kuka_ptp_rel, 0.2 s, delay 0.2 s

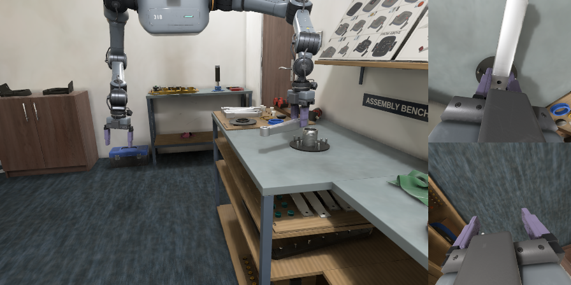R joints -42 12 -4 112 2 -68 21, 171 -295 -10, 4 -11 -99, -21 -97 10, 94. L joints 63 59 -93 80 -62 -9 40, 456 439 108, 0 0 -100, -93 -37 0, 34. Torso joints 539. Base. Camera 1425 -28 363, -94 13 -30, 15 99 -3

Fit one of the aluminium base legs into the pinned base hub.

R: PTP_REL {A1 -0.04, A2 -0.02, A3 0.08, A4 0.04, A5 -0.06, A6 -0.01, A7 -0.01}
L: PTP_REL {A1 -1.16, A2 -0.93, A3 -0.22, A4 -1.59, A5 1.40, A6 0.05, A7 -0.72}
L: GRIP(0.3)
